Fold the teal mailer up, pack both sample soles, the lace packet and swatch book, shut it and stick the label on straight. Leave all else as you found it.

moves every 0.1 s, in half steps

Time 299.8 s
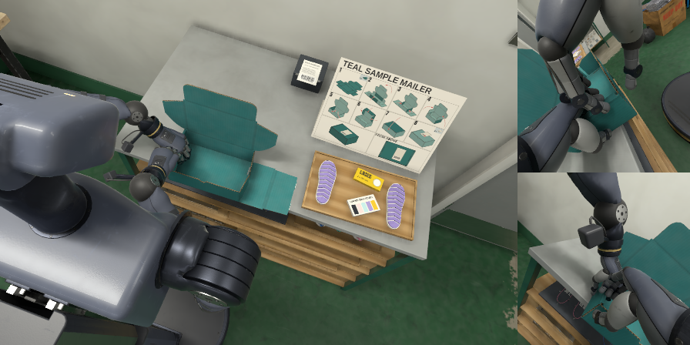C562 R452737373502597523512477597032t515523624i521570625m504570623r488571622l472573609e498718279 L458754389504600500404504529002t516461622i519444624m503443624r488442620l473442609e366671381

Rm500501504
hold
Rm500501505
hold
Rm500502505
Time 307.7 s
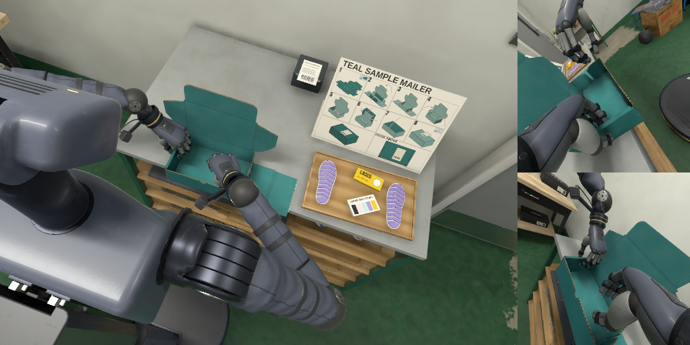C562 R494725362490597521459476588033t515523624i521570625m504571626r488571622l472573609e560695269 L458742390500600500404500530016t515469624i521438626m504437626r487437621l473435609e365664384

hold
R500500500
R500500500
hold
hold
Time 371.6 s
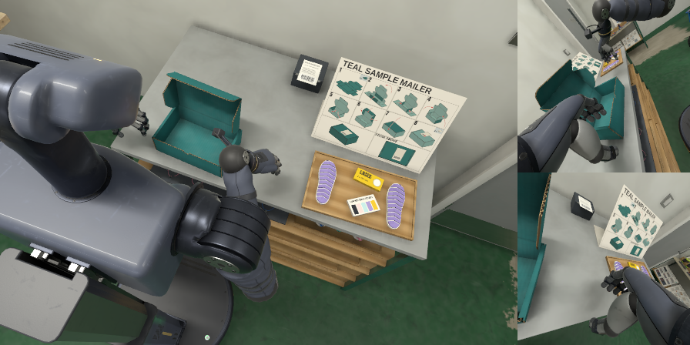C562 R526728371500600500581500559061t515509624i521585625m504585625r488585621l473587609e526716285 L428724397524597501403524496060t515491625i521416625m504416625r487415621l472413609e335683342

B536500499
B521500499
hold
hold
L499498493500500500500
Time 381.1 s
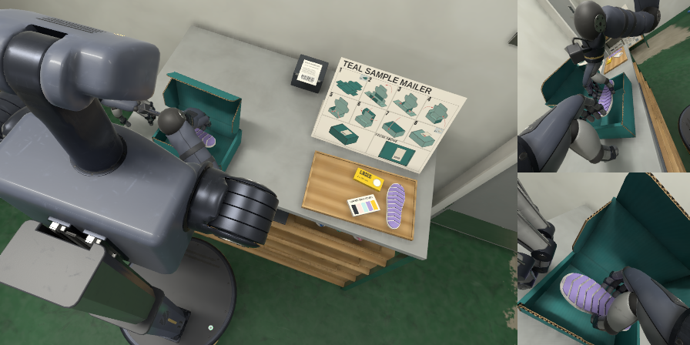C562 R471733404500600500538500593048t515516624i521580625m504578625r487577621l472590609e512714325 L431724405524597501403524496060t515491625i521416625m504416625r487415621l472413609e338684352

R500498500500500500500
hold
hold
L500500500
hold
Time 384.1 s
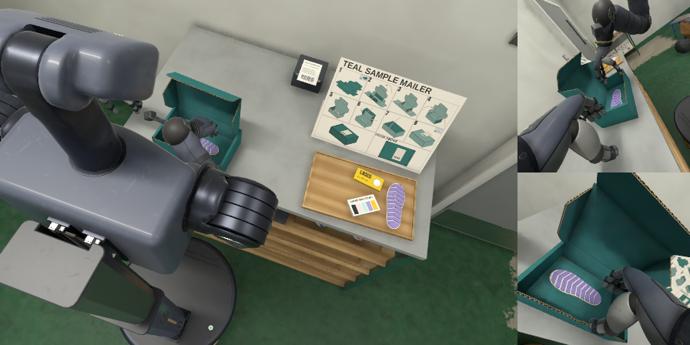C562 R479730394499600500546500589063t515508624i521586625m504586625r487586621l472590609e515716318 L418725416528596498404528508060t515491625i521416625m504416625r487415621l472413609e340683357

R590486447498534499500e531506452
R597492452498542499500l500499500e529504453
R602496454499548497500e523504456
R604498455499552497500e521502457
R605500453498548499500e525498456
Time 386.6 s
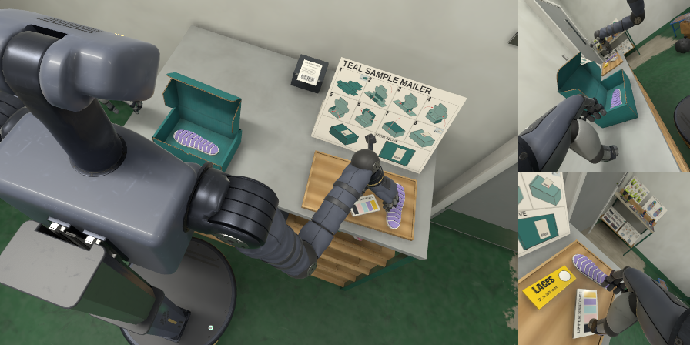C562 R619737356499600500598501478063t515508624i521586625m504586625r487586621l473588609e549708298 L418725416527596498404528508060t515491625i521416625m504416625r487415621l472413609e339683357

R611518500499510497500
R610518501499508497500
R603518503501508498500
R562510503
R519502502
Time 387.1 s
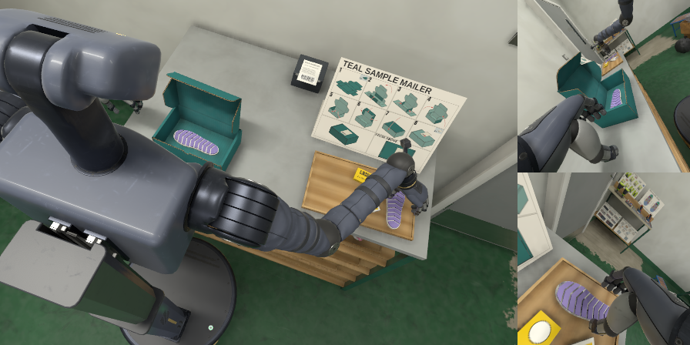C562 R646742356499600500596501471063t515508624i521586625m504586625r487586621l473588609e562699309 L419725416527596498404527508060t515491625i521416625m504416625r487415621l472413609e339683357

hold
hold
hold
hold
R502530501500502500500
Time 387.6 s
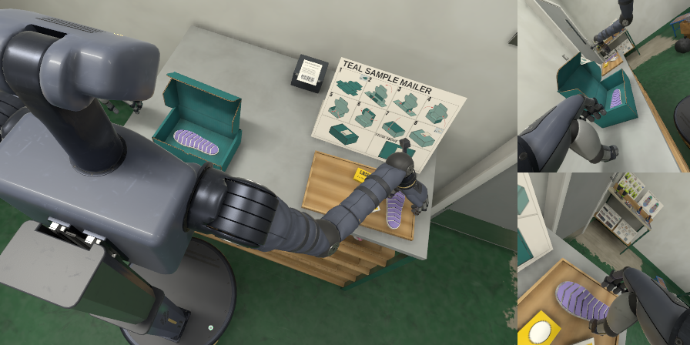C562 R646742357500600500596500471063t515508624i521586625m504586625r487586621l473588609e562699309 L418725416527596498404528508060t515491625i521416625m504416625r487415621l472413609e339683357

R500556500500504500500
R498554499500504500500
R500538500
R501526498
R499518497
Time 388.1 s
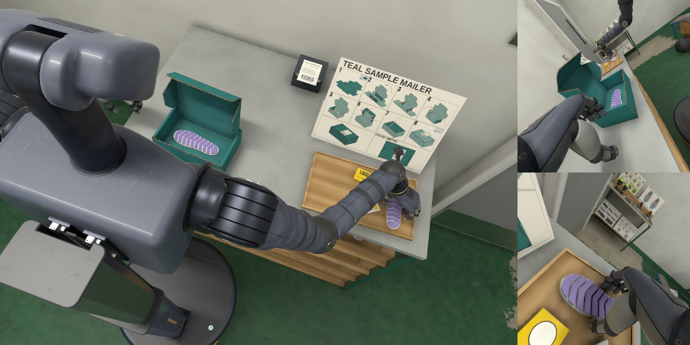C562 R646753357500600500595500469063t515508624i521586625m504586625r487586621l473588609e561700311 L418725416527596498404528508060t515491625i521416625m504416625r487415621l472413609e339683357

R498510499
hold
hold
R500504500499500502500
Rm501500501
hold
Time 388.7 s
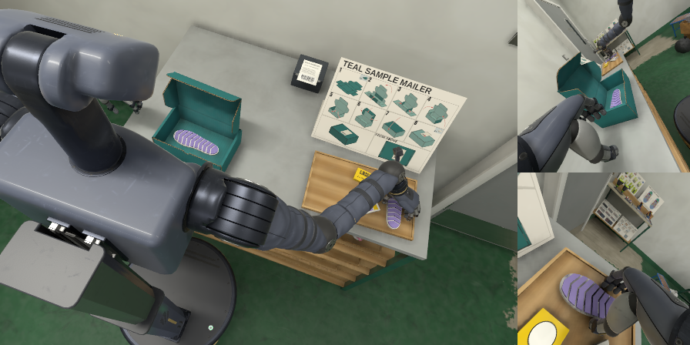C562 R646754356500600500595500469063t515508624i521585625m504586625r487586621l473588609e561700311 L418725416527596498404528508060t515491625i521416625m504416625r487415621l472413609e339683357

hold
hold
L503500499
Rm500501501
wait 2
Rt500505500i500495500m500495500r500495500l500495500
hold
Rt500505500i500495500r500495500l500496500
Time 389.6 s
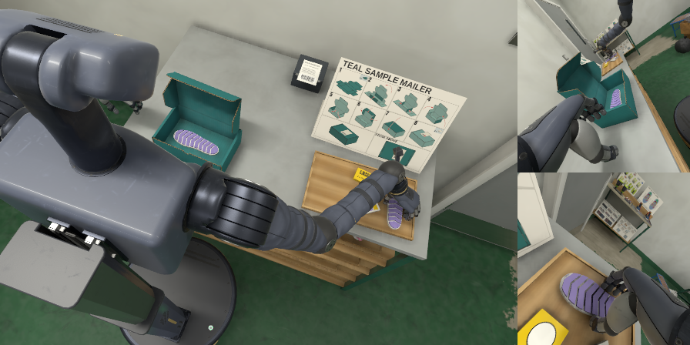C562 R646754356501600500595499469056t515511624i521581625m504584625r487581621l473583609e561700311 L418725416527596498404528508060t515491625i521416625m504416625r487415621l472413609e339683357

Rt500504500i500495500m500495500r500495500l500496500
Rt500504500i500495500m500495500r500495500l500496500
Rt500499500i500501500m500495500r500495500l500496500
Ri500501500m500495500r500501500l500496500
Rm500495500l500496500
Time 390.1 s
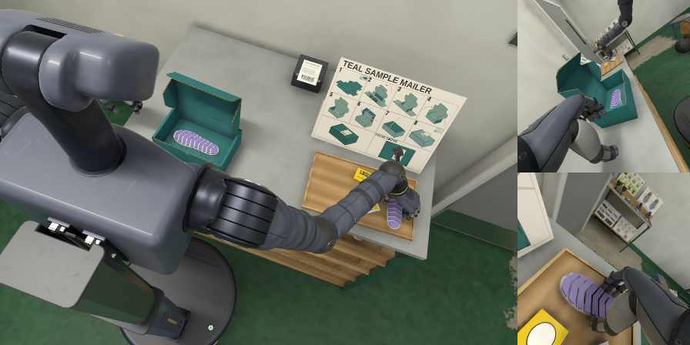C562 R646754356501600500595499469055t515511624i521580625m504582626r487578621l473577609e561700311 L418725416527596498404528508060t515491625i521416625m504416625r487415621l472413609e339683357

Rl500496500
Rm500495500l500496500
Rm500495500l500496500
Rm500494500l500495500
Rl500495500
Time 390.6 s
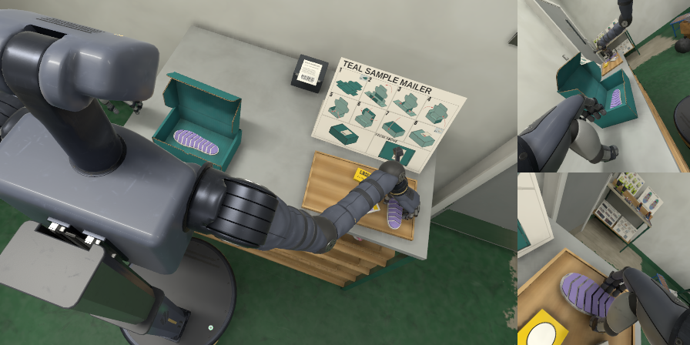C562 R646754356501600500595499469054t515511624i521580625m504579626r487579621l473570609e561700311 L418725416527596498404528508060t515491625i521416625m504416625r487415621l472413609e339683357

Rm500494500l500495500
Rm500494500l500495500
Rl500495500
Rm500494499l500495500
Rt500506500i500498500m500498499l500510500
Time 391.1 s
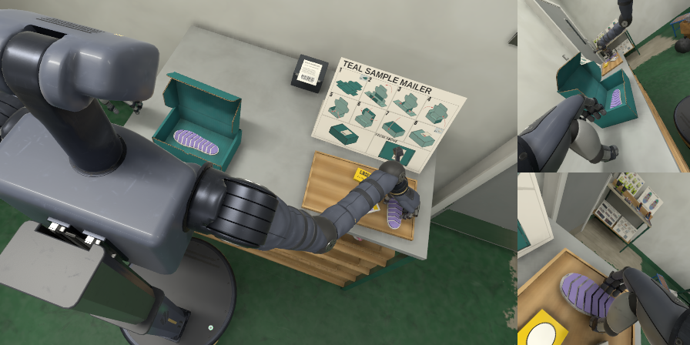C562 R646754356501600500595499469053t515510624i521580625m504577626r487579621l472563609e561700311 L418725416527596498404528508060t515491625i521416625m504416625r487415621l472413609e339683357

Rt500515499i500493500m500496499r500499500
Rt501523497i500489499m501494499r500498500
Rt501523496i500489498m501492498r500497500
Rt501523496i500487498m500490498l500499500
Ri499486498
Rm500490498r500497500
hold
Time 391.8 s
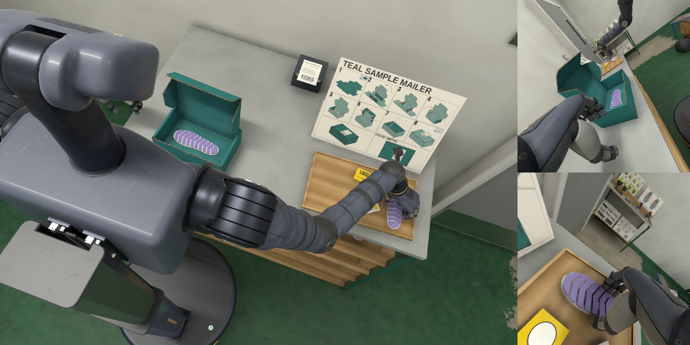C562 R646754356500600500595500469049t515514625i520579625m504577625r487578621l472573609e561700311 L418725416527596498404528508060t515491625i521416625m504416625r487415621l472413609e339683357

R497494501
R499476502
R487456501500496500500
R460446496500488500500e488514458
R424444494500480500500e473526436 L498498499
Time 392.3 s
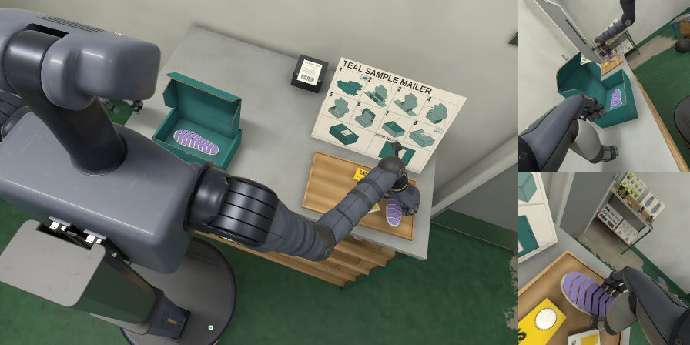C562 R640744356500600500597500475049t516514625i520578625m504577625r487577622l472573609e559702307 L419725416527596498404527508060t515491625i521416625m504416625r487415621l472413609e339683357

R393444496500470500500
R376452499499466502500
R374466505499470502500
R379478509499474502500
R387486510499476502500e457514462
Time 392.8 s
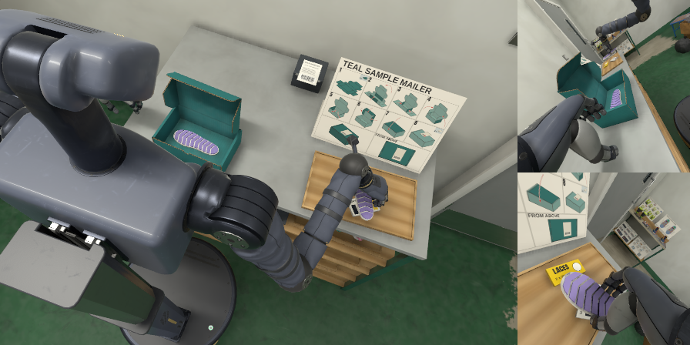C562 R608734357501600500600499502049t516514625i520578625m504577625r487577622l472573609e546709290 L418725416527596498404528508060t515491625i521416625m504416625r487415621l472413609e339683357

R389488511501480503500e461512468
R386490512501482503500e460512476
R385490514499484502500e459512485
R384490516499484502500e459512489
R384492518499484502500e459512493
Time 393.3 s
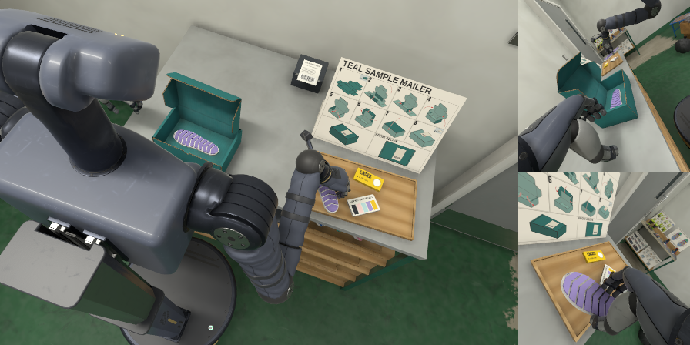C562 R576731361500600500598500518049t516514625i520578625m504577625r487577622l472573609e535713283 L418725416527596498404528508060t515491625i521416625m504416625r487415621l472413609e339683357

R383494520499486502500e459512500
R385494520499486502500e459510504
R384494522500484500500e459510509
R385496525500482500500t499523496i501487498r501497500e461512514
R386496527499482502500e461512520
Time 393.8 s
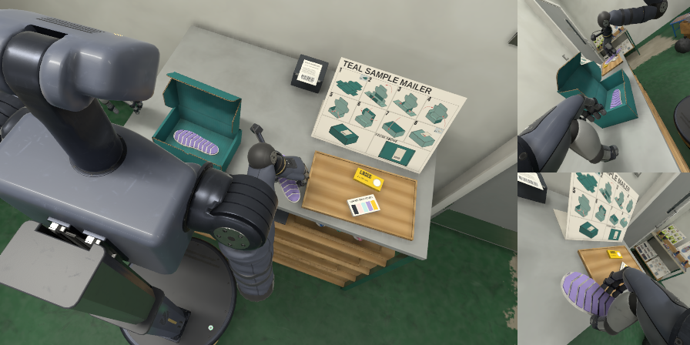C562 R545730367501600500595499532049t516514625i521578625m504577625r488577622l472573609e524716285 L418725416527596498404528508060t515491625i521416625m504416625r487415621l472413609e339683357

R388496533499480502500e462510527
R391498536501478503500e463508530
R393500537501474503500e465508531
R393500541499470502500e468506534
R394500544500462500500e476502535
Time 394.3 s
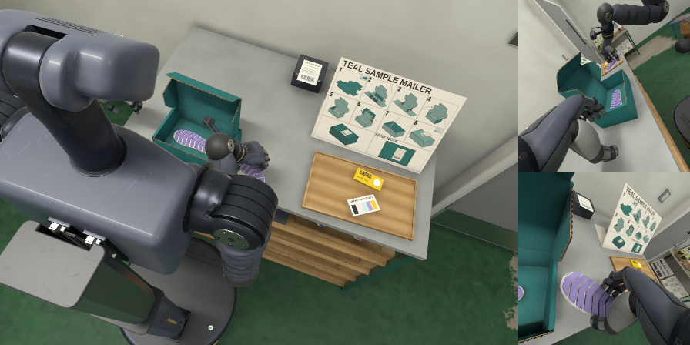C562 R517729376500600500586500552049t515514625i521578625m504577625r488577622l472573609e514718293 L418725416527596498404528508060t515491625i521416625m504416625r487415621l472413609e339683357

R393500546500452500500e486502533
R394502544501446503500e491502535
R396502545501444503500e491500537
R399504548499450502500e483498545
R404506552499462502500e478496556
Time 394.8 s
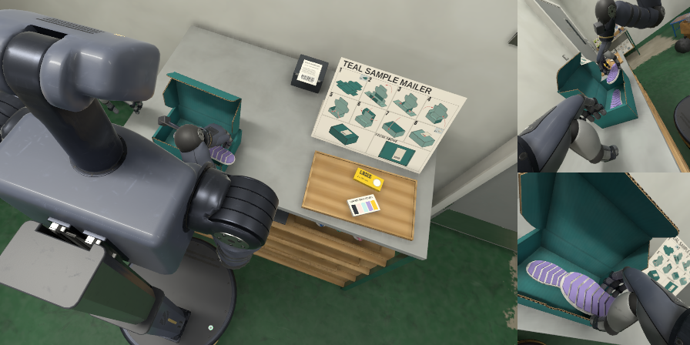C562 R486730390501600499549500587049t515514625i521578625m504577625r488577622l472573609e509718304 L418724416527596498404527508060t515491625i521416625m504416625r487415621l472413609e339683357

R412510564501474503500t500523496m500492499r500497499e499490580
R422514582501482503500e523480610
R448514571499488502500e526476596
R481508535e515486546
R497502507501500503500
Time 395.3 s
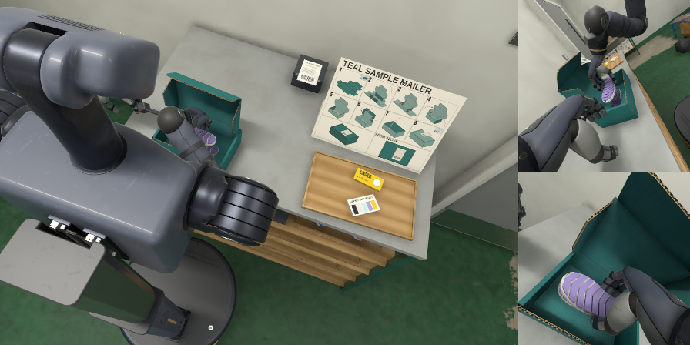C562 R471733405501600499538501592049t515514625i521578625m504577626r488577621l472573609e512714325 L418725417527596498404528508060t515491625i521416625m504416625r487415621l472413609e339682357

hold
hold
hold
hold
L499502502
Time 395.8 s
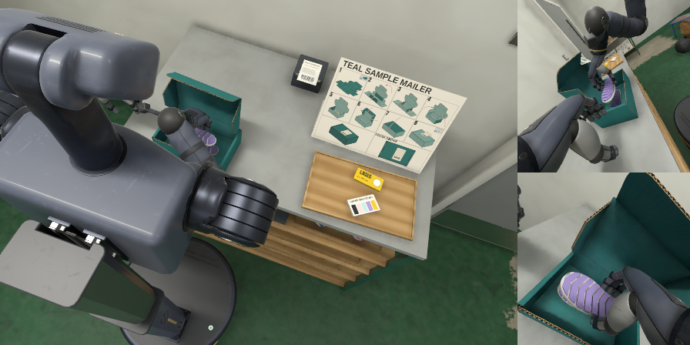C562 R471733405500600500538500592049t515514625i521578625m504577626r488577621l472573609e512714325 L418725416527596498404528508060t515491625i521416625m504416625r487415621l472413609e339683357

L500500500
hold
hold
hold
R504524515t501523496i499487498
R508548527
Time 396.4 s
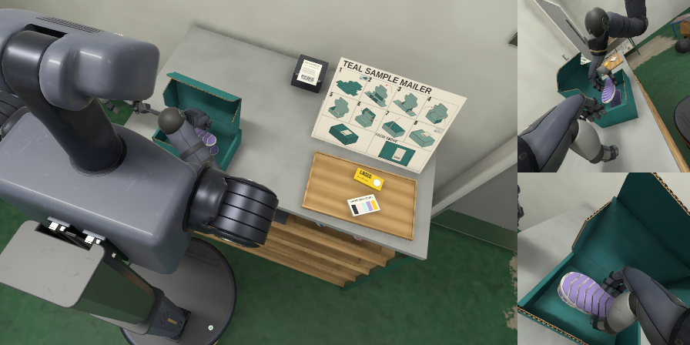C562 R471735406500600500538500592049t515514625i521578625m504577626r488577621l472573609e512714325 L418725416527596498404528508060t515491625i521416625m504416625r487415621l472413609e339683357

R509562525
R507566518
R505558509
R503542503
R500528500
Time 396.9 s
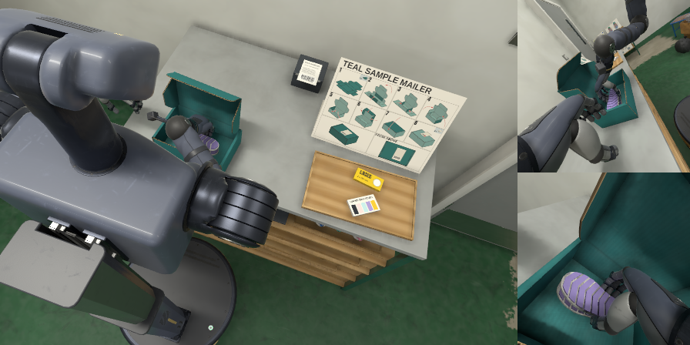C562 R473749410500600499539501592049t516514625i521578625m504577626r488577621l472573609e513714324 L418725416527596498404528508060t515491625i521416625m504416625r487415621l472413609e339683357

R501520498
R500510500
hold
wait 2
R501504498t500512498i500494499m500496499r500499500
Rt500501500i500500501m500499500r500500501
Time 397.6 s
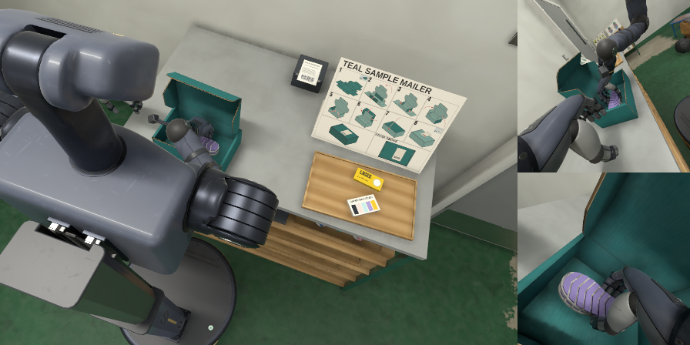C562 R473752410500600500538500592049t516513624i521579625m503577626r488577621l472573609e513715323 L418725416527596498404528508060t515491625i521416625m504416625r487415621l472413609e339683357

Rt500499500i500502500m500502500r500502500l500502500
Rt500498500i500503500m500503500r500503500l500503500
Rt500497500i500504500m500504500r500504499l500505500
Rt500494500i500506500m500508500r500507500l500511500
Rt500496500i500504500l500511500
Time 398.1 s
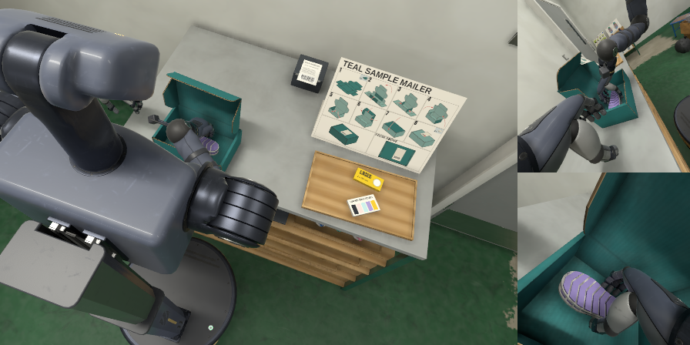C562 R473753410500600500538500592062t516508625i521585626m503584626r488584621l472583610e513715323 L418725416527596498404528508060t515491625i521416625m504416625r487415621l472413609e339683357

Rt500499500m501504500
Rl500503500
hold
Rt499500500
hold
R500488500e506498507
R499470497
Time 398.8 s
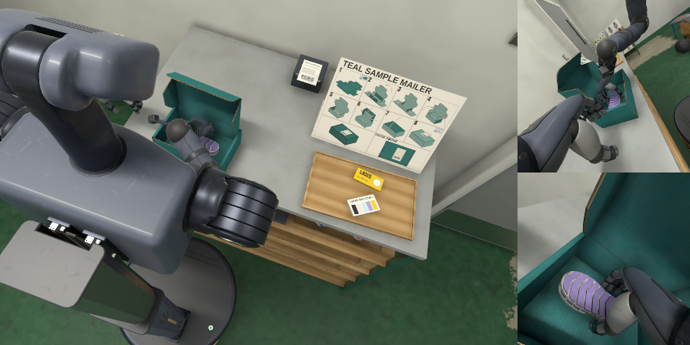C562 R473752410500600500539500592063t515507625i521586626m504586626r488586622l472588610e513714324 L418725416527596498404528508060t515491625i521416625m504416625r487415621l472413609e339683357

R497446488t500501500
R492422468
R499416447500502500500
R519428430500508500500
R547450426498516499500e525508463
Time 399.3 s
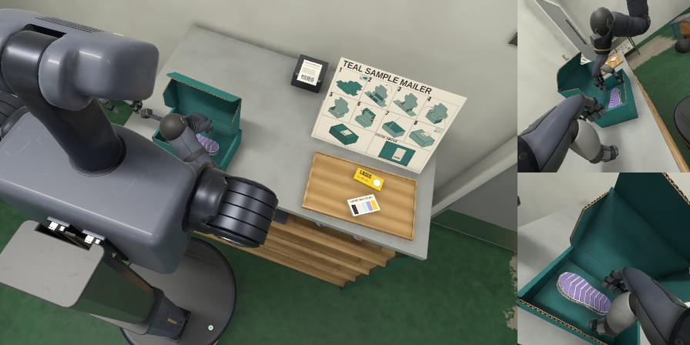C562 R474733400500600501541500591063t515508625i521586626m504586626r488586622l472588610e513715320 L418725416528596498404528508060t515491625i521416625m504416625r487415621l472413609e339683357

R570474438498524499500e533508460
R587490450498536499500e530506456
R596496454498548499500e521506457
R601496456498556499500e516504457
R604498455498556499500e517502460
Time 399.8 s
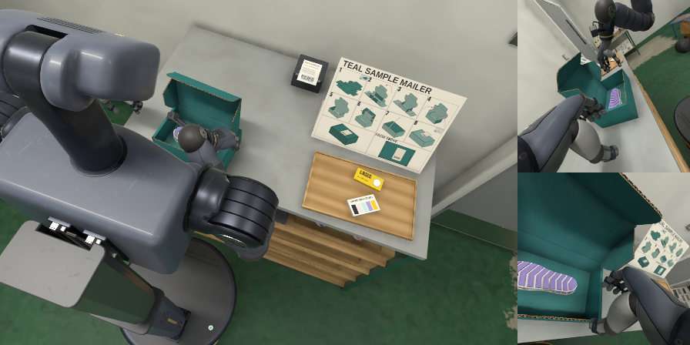C562 R497729385499600500571501570063t515508625i521586626m504586626r488586622l472588610e521717308 L418725416528596498404528508060t515491625i521416625m504416625r487415621l472413609e339683357

R604498455499546497500
R604500455499532497500
R602500459500518500500e519496436
R600502464500508500500e500496428
R598504468e516492437
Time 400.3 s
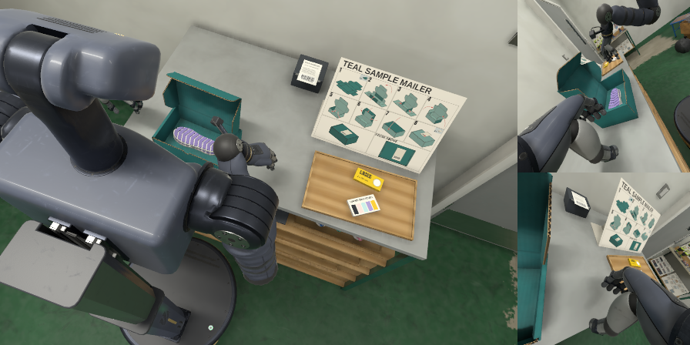C562 R525729374499600500587501549063t515508625i521586626m504586626r488586622l472588610e525716292 L418725416527596498404528508060t515491625i521416625m504416625r487415621l472413609e339683357

R600504475499498497500
R602506480
R604508486501498498500
R604508490501496498500
R605508495501494498500e558470471
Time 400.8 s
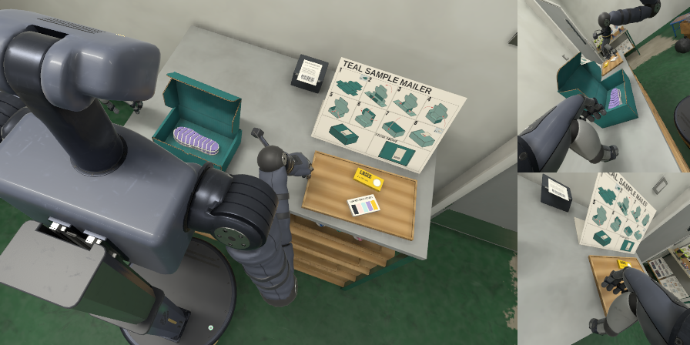C562 R553730369500600500586501552063t515508625i521586626m504586626r488586622l472588610e538711281 L418725416527596498404528508060t515491625i521416625m504416625r487415621l472413609e339683357

R607510500501492498500
R609512505500488500500
R609512510500486500500
R609514514501484498500
R610516518503480499500
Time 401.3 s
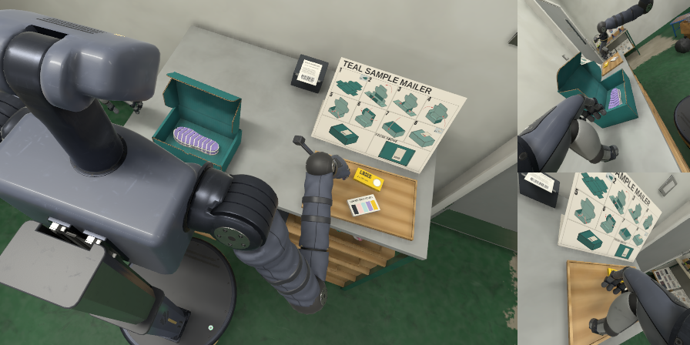C562 R580733370500600499580501560063t515508625i521586626m504586626r488586622l472588610e554702277 L418725416527596498404528508060t515491625i521416625m504416625r487415621l472413609e339683357

R611516521502476501500
R612518524500474500500
R611520530501470498500
R610524534501464498500
R611524534501458498500
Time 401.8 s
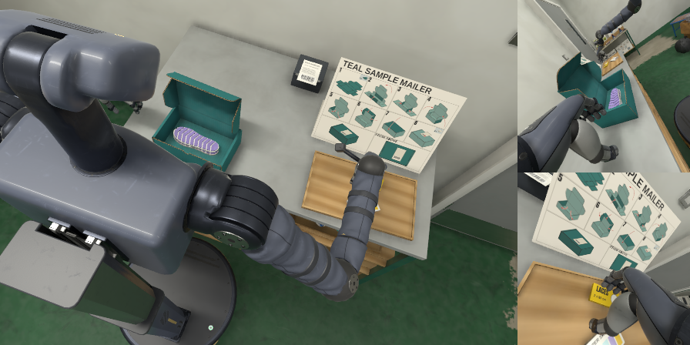C562 R613739378499600499559501581063t515508625i521586626m504586626r488586622l472588610e569692285 L418725416527596498404528508060t515491625i521416625m504416625r487415621l472413609e339683357

R587518526503466499500
R542508514
R507504503501496498500
R496500498
hold
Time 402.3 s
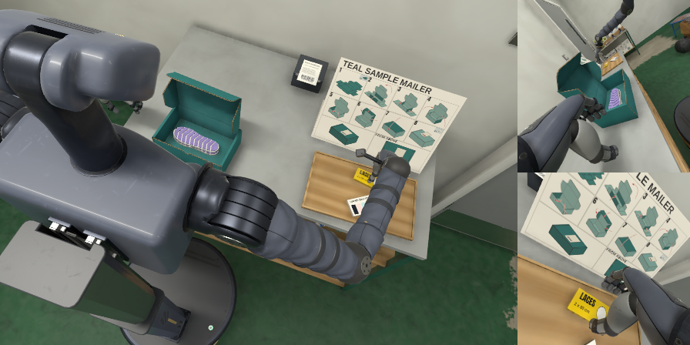C562 R625741382500600500546500589063t515508625i521586626m504586626r488586622l472588610e574687292 L418725416527596498404528508060t515491625i521416625m504416625r487415621l472413609e339683357

hold
R499532502500496500500r500501500
R497556501500494500500
R497554501
R500538500
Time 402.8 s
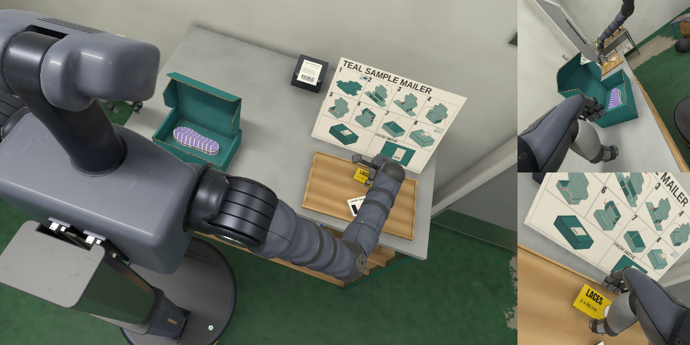C562 R625750382500600500544500590063t515508625i521586626m504586626r487586622l472588610e572690294 L418725416527596498404528508060t515491625i521416625m504416625r487415621l472413609e339683357

R500526500
R498518499
R498510499
hold
hold
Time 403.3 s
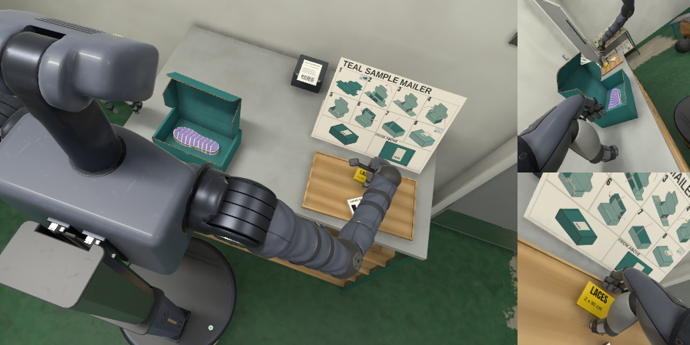C562 R625754382500600501544499590063t515508625i521586626m504586625r487587622l472588610e571691295 L418725416527596498404528508060t515491625i521416625m504416625r487415621l472413609e339683357

Rt500499500m500500499
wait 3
Rm500500501
hold
Rt501499500
hold
Rt500504500i500496500m500495500r500495500l500497500
hold
Ri500496500r500495500l500497499
Rt500505500i500495500m500495500r500495500l500497499
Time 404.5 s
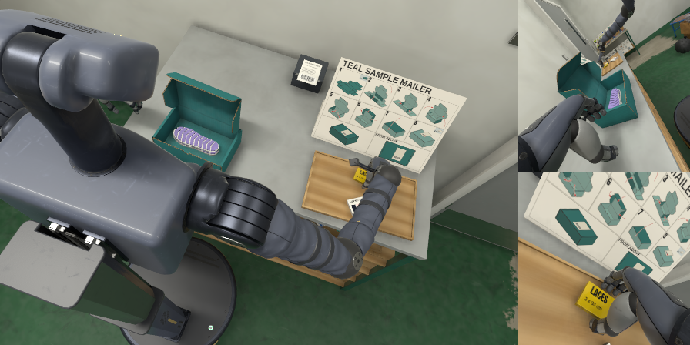C562 R625754382500600500544499590059t515509624i521582626m504583625r488582622l472584610e571691295 L418725416528596498404528508060t515491625i521416625m504416625r487415621l472413609e339683357

Rm500495500r500495500l500496500
Ri500495500m500495500r500495500l500495500
Rt500505500i500495500m500495500r500495500l500494500
Rm500495500r500495500
Rt500505500i500494500m500495500r500495500l500495500
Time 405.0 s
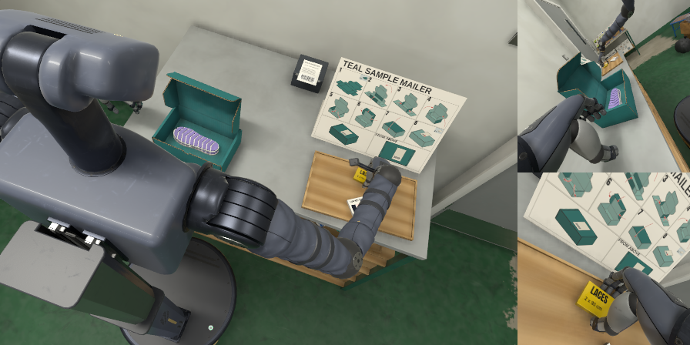C562 R625754382500600501544499590050t515512625i521578626m504576625r487574622l472577609e571691295 L418725416527596498404528508060t515491625i521416625m504416625r487415621l472413609e339683357

Rt501500500i500494500m500495500r500500499l500495500
Ri500493500m500495500r500501500l500495500
Ri500493500m499500500l500495500
Rt500501500i500492500m500501500l500495500
Ri500491499l500495500
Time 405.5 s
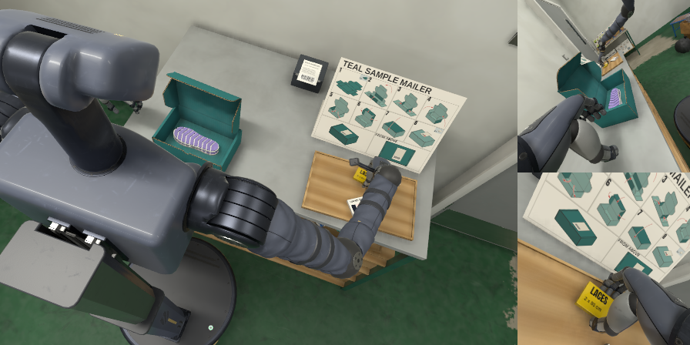C562 R625754382500600501544499590048t515511625i521575627m504574626r487574622l472569609e571691295 L418725416527596498404528508060t515491625i521416625m504416625r487415621l472413609e339683357

Rt500503500i500494499m500498500l500499500
Rt500512499i500491498m500496499r500499500
Rt501520497i500488497m500494498r500498499
Rt501525496i500485496m500494498r500497499
Rt501523496i500484496
Rt501523496i500483496m500492498l500499500
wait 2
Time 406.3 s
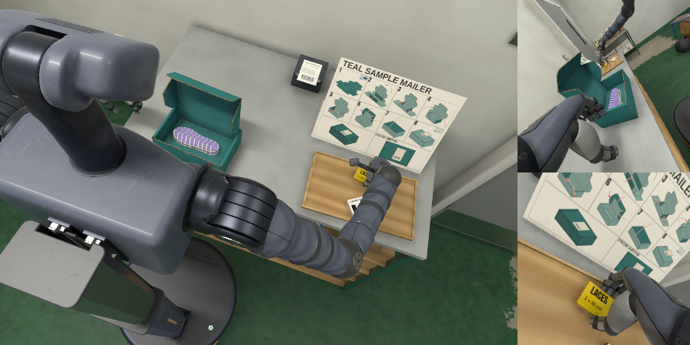C562 R625754382500600501544499590044t515514624i521573626m504573625r487573621l472567609e571691295 L418725416527596498404528508060t515491625i521416625m504416625r487415621l472413609e339683357

R501486498497504501500
R499468497497508501500
R483454495500514500500
R455452489500518500500
R422450484500522500500
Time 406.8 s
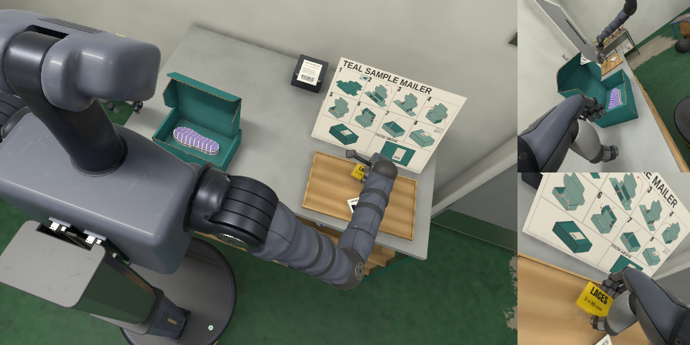C562 R618744380500600500554500584044t515513624i522572626m504572625r487572621l472567609e571691289 L418725416527596498404528508060t515491625i521416625m504416625r487415621l472413609e339683357

R396452479500526500500
R379460477499526502500
R376466480499524502500
R383474485497520501500
R390482488497518501500
